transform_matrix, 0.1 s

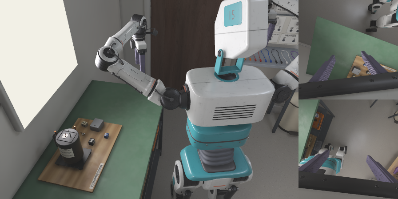R 305 -214 535, 0 0 -100, 0 -100 0, 128. L 417 341 379, 0 0 -100, -98 -18 0, 90. Base. Camera -724 406 1090, 76 -8 -64, -10 -99 0
right matrix: 1.000 0.000 0.001 0.305 0.000 -1.000 0.002 -0.214 0.001 -0.002 -1.000 0.535; gripper: 0.128
left matrix: 0.176 -0.984 0.002 0.417 -0.984 -0.176 -0.002 0.341 0.003 -0.002 -1.000 0.379; gripper: 0.090
base: 0.000 0.000 0.000

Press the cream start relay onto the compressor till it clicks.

right matrix: 1.000 0.000 0.001 0.305 0.000 -1.000 0.001 -0.214 0.001 -0.001 -1.000 0.535
left matrix: 0.471 -0.882 0.003 0.418 -0.882 -0.471 -0.002 0.388 0.003 -0.002 -1.000 0.342; gripper: 0.085
